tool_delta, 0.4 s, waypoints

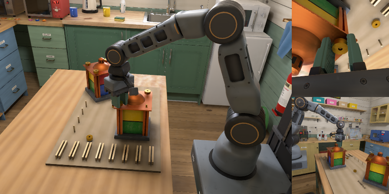R -74 474 744, 0 100 0, -73 0 -69, 24. Base. Camera 649, 3 52 86, 100 -5 0

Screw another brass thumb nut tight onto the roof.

R500500500500500602476 B500500500
